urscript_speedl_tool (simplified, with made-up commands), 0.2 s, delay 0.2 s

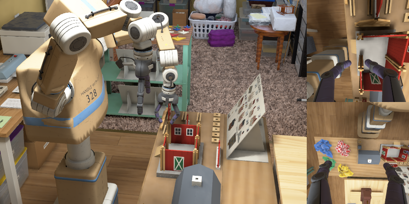R -39 646 1261, 0 100 0, 16 0 99, 126, tips 0 -74 146, 0 74 147. L 45 989 1714, -7 100 0, 99 7 -15, 33, tips 0 26 146, 0 -24 147. Base. Camera 1181, -1 46 89, 100 1 0

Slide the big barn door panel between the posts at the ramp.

right: speedl(in_tool([0.001, 0.002, -0.001, 0.00, 0.00, 0.00]), a=5)
right: rq_move(0)
right: set_thumb([0.000, 0.000, 0.000])
right: set_index([0.000, 0.000, 0.000])
left: speedl(in_tool([0.227, -0.019, 0.025, -0.04, -0.01, 0.00]), a=5)
left: rq_move(188)
left: set_thumb([0.000, 0.000, 0.000])
left: set_index([0.000, 0.000, 0.000])
set_base([0.000, 0.000, 0.00])
